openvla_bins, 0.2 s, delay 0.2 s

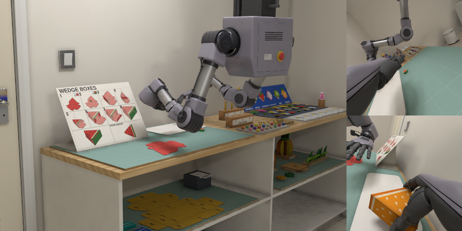R 72 -28 2558, -12 98 -16, -96 -15 -21, 91, tips 15 -7 125, 26 104 125, 5 93 125, -15 93 122, -37 92 108. L 16 38 2282, 26 89 38, -72 44 -54, 29, tips 56 -104 74, 30 -143 97, 5 -153 102, -20 -145 98, -44 -122 85. Base. Camera 1297, 0 -99 -17

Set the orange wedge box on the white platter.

128 128 128 128 128 128 201 128 128 128 128 128 128 128 128 128 128 128 128 128 128 128 128 128 128 128 128 128 78 128 128 128 128 128 128 128 128 128 128 128 128 128 128 128 130 128 128
